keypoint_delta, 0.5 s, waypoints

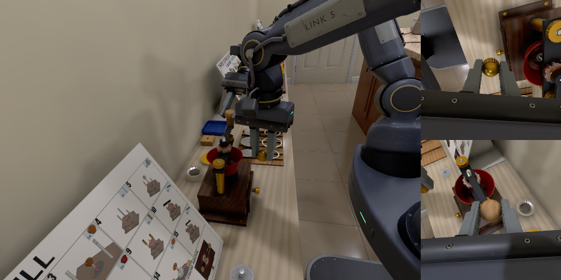R 29 266 599, -47 64 -60, -79 0 62, 29. L 91 301 449, 0 100 -1, -85 0 53, 24. Base. Camera 1285, -5 50 87, 100 9 0

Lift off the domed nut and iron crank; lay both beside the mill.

R512459501492501507509501493 L531606477535500512466500490 B500500500
